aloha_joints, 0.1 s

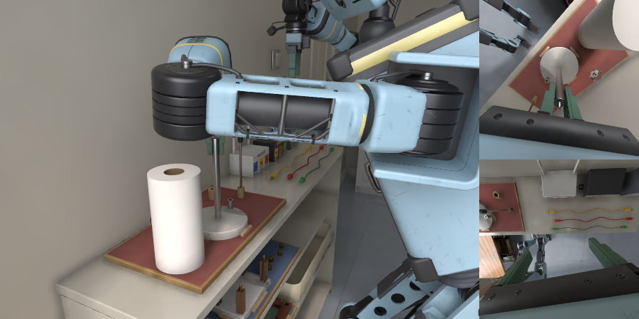R joints 170 77 -105 121 -59 115 -131, 324 -380 365, 0 0 -100, 0 -100 0, 110. L joints 120 22 -82 104 96 -98 -166, 449 50 215, 0 0 -100, 93 37 0, 16. Torso joints 415. Base. Camera 168 808 446, 27 -91 -30, -96 -28 -1
[2.096, 0.379, -1.430, 1.808, 1.680, -1.715, -2.893, 0.15, 2.964, 1.342, -1.832, 2.106, -1.023, 2.013, -2.280, 1.00, 0.415, 0.000, 0.000, 0.000]

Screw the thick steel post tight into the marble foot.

[2.104, 0.381, -1.439, 1.804, 1.684, -1.708, -2.786, 0.00, 2.963, 1.341, -1.832, 2.106, -1.023, 2.012, -2.280, 1.00, 0.415, 0.000, 0.000, 0.000]
